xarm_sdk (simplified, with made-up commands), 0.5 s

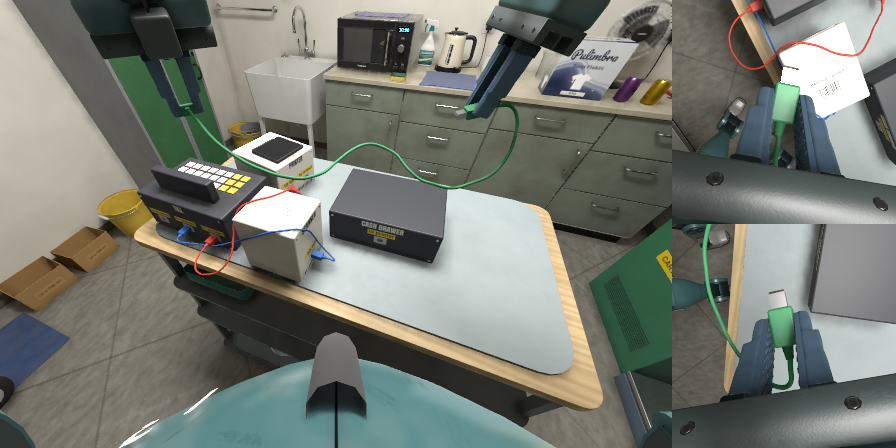R 467 -194 413, 0 26 -97, 100 0 1, 17. L 469 203 412, 23 12 -97, 50 -87 1, 17. Base. Head 0 45. Camera 110 0 540, 71 0 -71, 0 -100 0
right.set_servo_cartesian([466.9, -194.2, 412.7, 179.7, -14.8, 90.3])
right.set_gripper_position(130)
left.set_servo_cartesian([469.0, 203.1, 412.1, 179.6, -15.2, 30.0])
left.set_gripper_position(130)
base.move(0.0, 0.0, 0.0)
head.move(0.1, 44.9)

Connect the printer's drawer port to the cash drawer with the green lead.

right.set_servo_cartesian([467.2, -193.9, 412.7, 179.7, -14.8, 90.3])
right.set_gripper_position(69)
left.set_servo_cartesian([469.2, 203.5, 412.2, 179.5, -15.2, 30.0])
left.set_gripper_position(69)
base.move(32.2, 52.9, -3.3)
